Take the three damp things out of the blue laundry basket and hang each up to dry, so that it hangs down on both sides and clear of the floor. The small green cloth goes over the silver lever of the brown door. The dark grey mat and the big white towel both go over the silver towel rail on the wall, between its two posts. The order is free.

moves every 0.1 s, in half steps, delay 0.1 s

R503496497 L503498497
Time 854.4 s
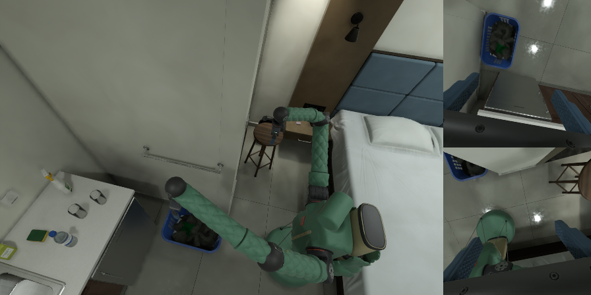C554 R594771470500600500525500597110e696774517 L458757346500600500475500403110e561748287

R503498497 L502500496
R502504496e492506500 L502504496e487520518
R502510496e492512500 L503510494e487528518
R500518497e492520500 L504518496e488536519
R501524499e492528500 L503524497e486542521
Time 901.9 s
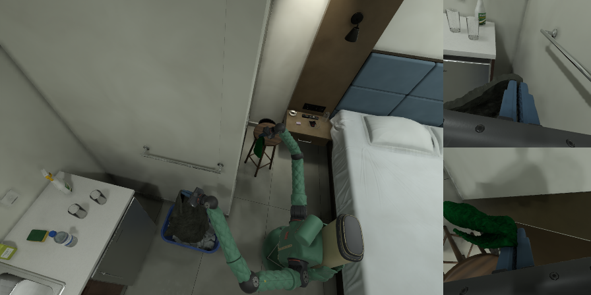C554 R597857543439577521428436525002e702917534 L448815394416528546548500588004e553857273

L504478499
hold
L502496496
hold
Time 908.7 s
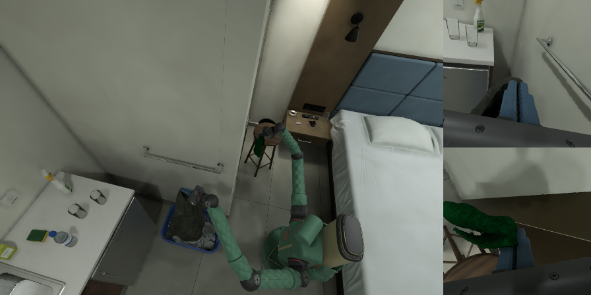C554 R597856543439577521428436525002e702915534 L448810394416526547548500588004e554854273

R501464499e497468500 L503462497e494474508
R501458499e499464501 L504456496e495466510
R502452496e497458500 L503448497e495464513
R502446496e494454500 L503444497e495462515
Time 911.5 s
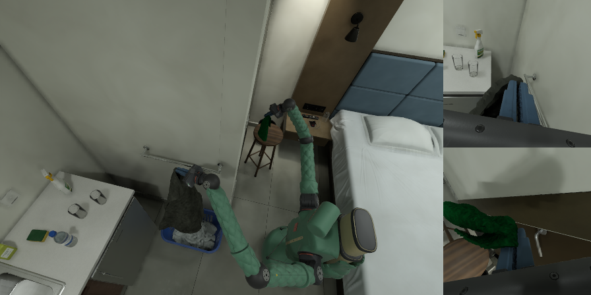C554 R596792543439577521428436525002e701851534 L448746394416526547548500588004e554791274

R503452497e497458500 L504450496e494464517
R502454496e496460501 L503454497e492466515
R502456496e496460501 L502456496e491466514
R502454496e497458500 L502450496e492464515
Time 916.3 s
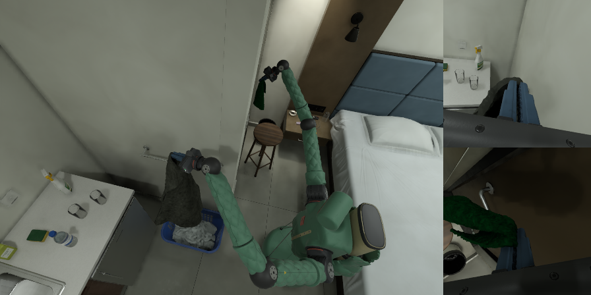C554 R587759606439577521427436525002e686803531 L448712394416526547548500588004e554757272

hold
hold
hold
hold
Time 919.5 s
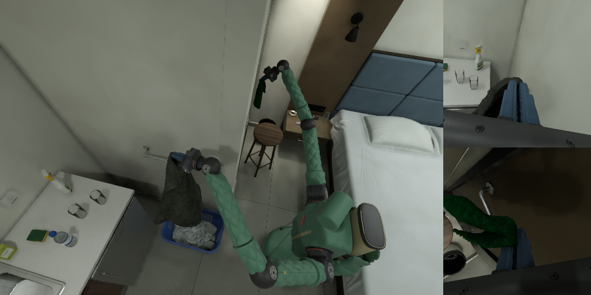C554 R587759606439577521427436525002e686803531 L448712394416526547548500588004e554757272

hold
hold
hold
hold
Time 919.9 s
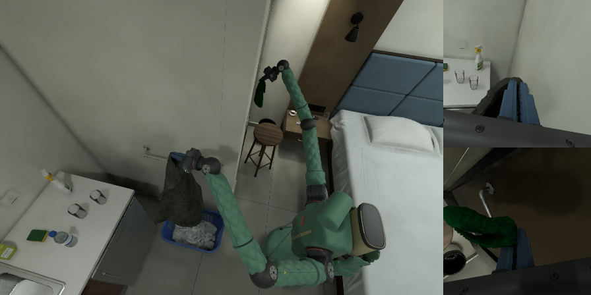C554 R587759606439577521427436525002e686803531 L448712394416526547548500588004e554757272

hold
hold
hold
hold
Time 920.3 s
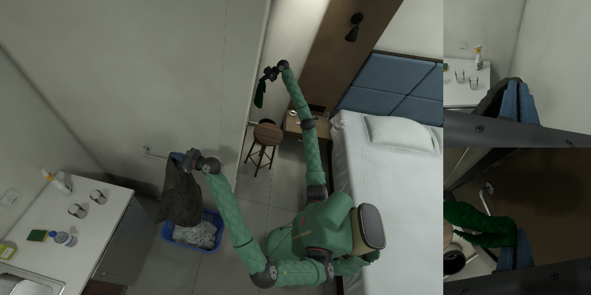C554 R587759606439577521427436525002e686803531 L448712394416526547548500588004e554757272

hold
hold
hold
hold
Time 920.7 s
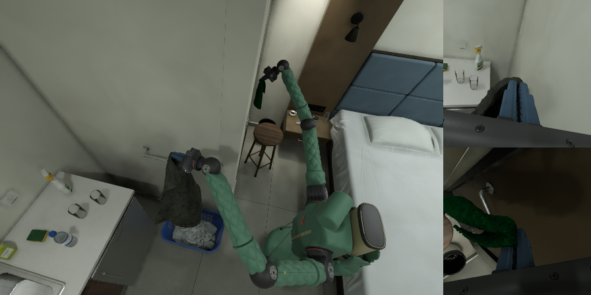C554 R587759606439577521427436525002e686803531 L448712394416526547548500588004e554757272

hold
hold
hold
hold
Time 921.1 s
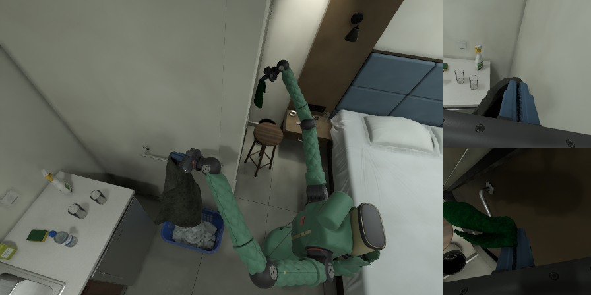C554 R587759606439577521427436525002e686803531 L448712394416526547548500588004e554757272

hold
hold
hold
hold
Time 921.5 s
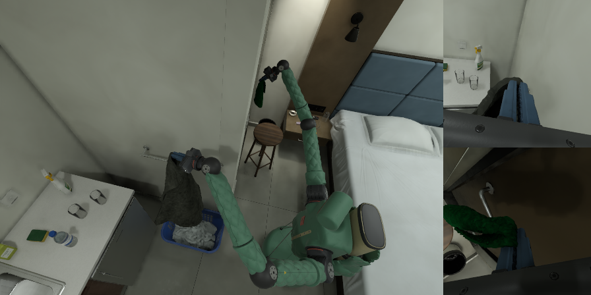C554 R587759606439577521427436525002e686803531 L448712394416526547548500588004e554757272

hold
hold
hold
hold
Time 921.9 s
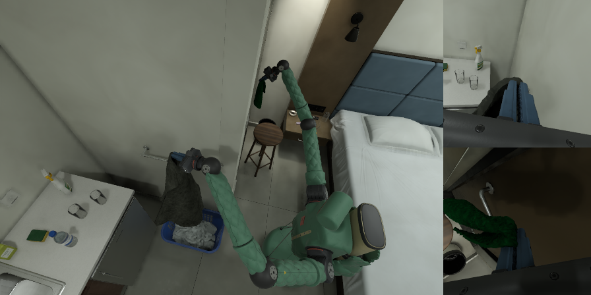C554 R587759606439577521427436525002e686803531 L448712394416526547548500588004e554757272

hold
hold
hold
hold
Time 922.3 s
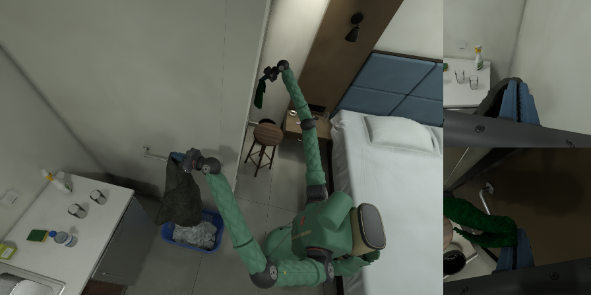C554 R587759606439577521427436525002e686803531 L448712394416526547548500588004e554757272

hold
hold
hold
hold
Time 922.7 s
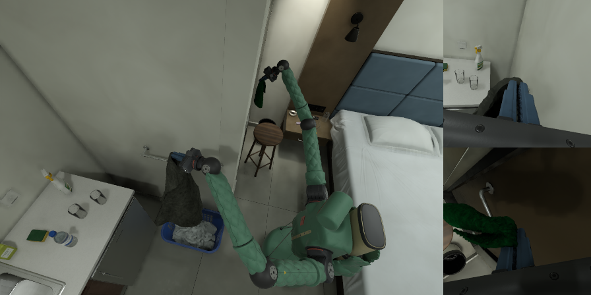C554 R587759606439577521427436525002e686803531 L448712394416526547548500588004e554757272

hold
hold
hold
hold
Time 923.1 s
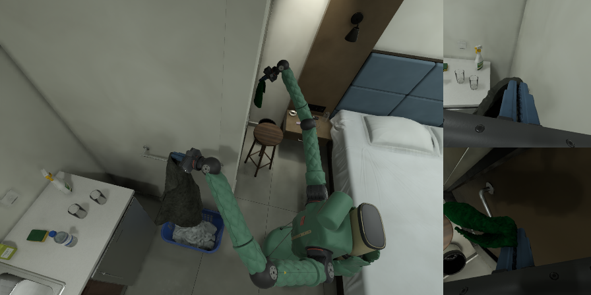C554 R587759606439577521427436525002e686803531 L448712394416526547548500588004e554757272

hold
hold
hold
hold
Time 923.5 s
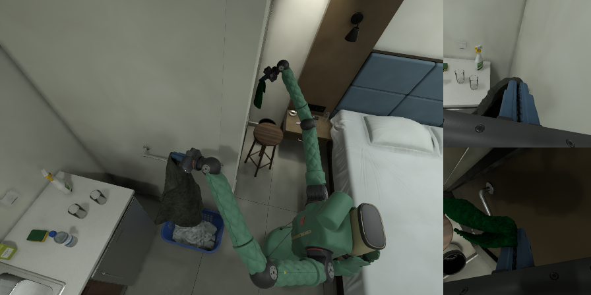C554 R587759606439577521427436525002e686803531 L448712394416526547548500588004e554757272

hold
hold
hold
hold
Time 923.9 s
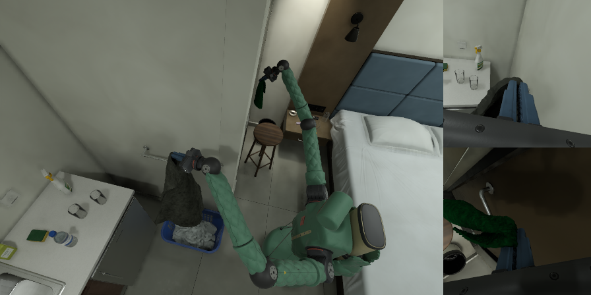C554 R587759606439577521427436525002e686803531 L448712394416526547548500588004e554757272

hold
hold
hold
hold
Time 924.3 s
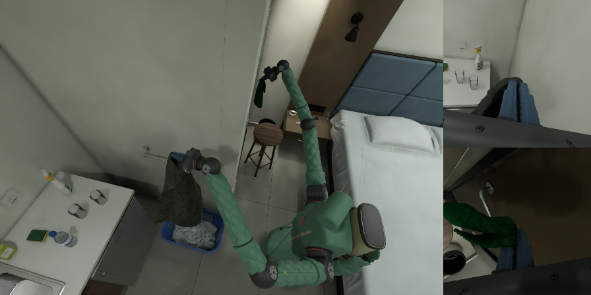C554 R587759606439577521427436525002e686803531 L448712394416526547548500588004e554757272

hold
hold
R496494501497508503500
R486492508493518504500
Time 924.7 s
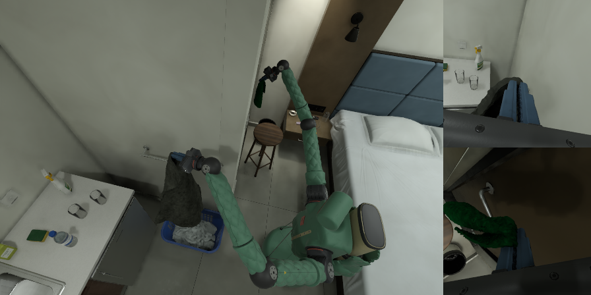C554 R587759606439577521428436526002e686803531 L448712394416526547548500588004e554757272

R477492513491526505500
R471492516490530507500
R470492517488534508500
R471492519487534509500
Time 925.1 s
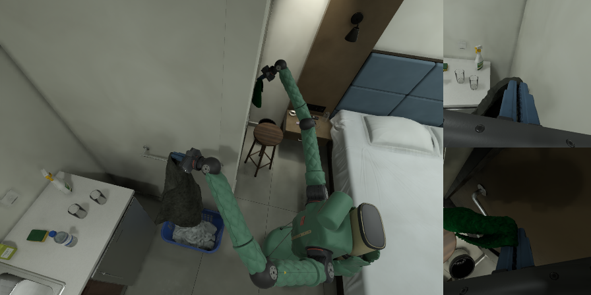C554 R581758610441576527437435544002e681800530 L448712394416526547548500588004e554757272

R471492519487534509500
R471490519488534508500e455474487
R471492519488534508500e457472486
R472492517488534508500
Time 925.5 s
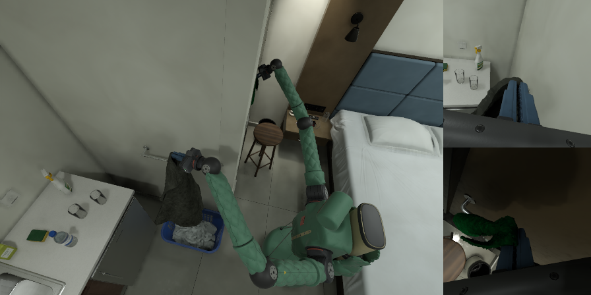C554 R575757615444575534455437563002e675795528 L448712394416526547548500588004e554756272

R472492517488534508500
R471492516488534508500
R471492519488534508500
R472492517488532508500
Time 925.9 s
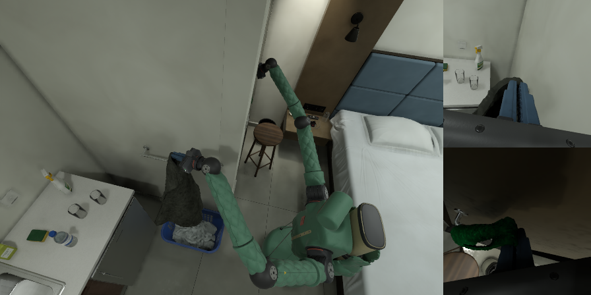C554 R568757620449576541476442578002e666790525 L448712394416526547548500588004e554756272

R477494513490530507500
R486494508493524507500
R494494503
R501494499499504501500
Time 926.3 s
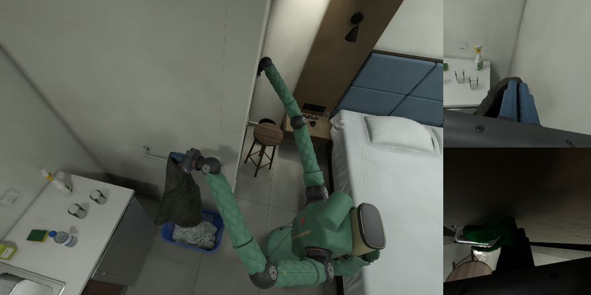C554 R563756623454576545494447585002e658787522 L448712394416526547548500588004e554756272

hold
hold
hold
hold
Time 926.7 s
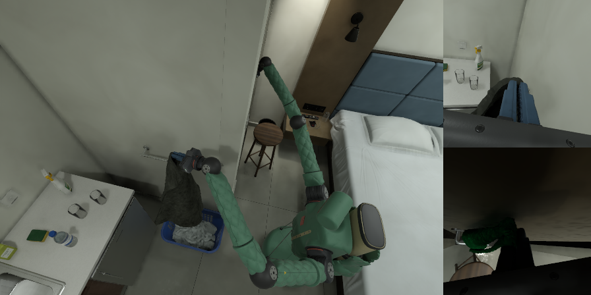C554 R563756624454577545495447585002e658786521 L448712394415526547548500588004e554756272

R503496494
hold
hold
hold
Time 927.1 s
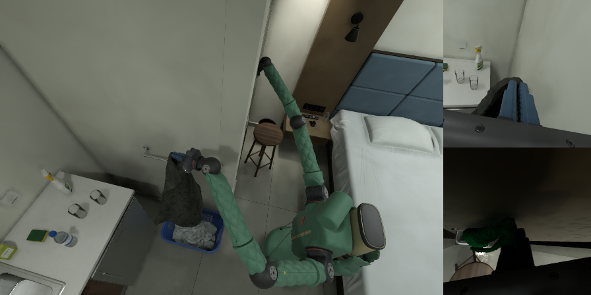C554 R563756623454577545495447585002e658786521 L448712394416526547548500588004e554756272

hold
hold
hold
hold
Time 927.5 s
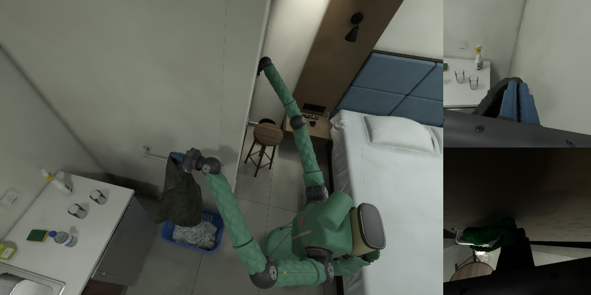C554 R563756623454577545495447585002e658786521 L448712394416526547548500588004e554756272

hold
hold
hold
hold
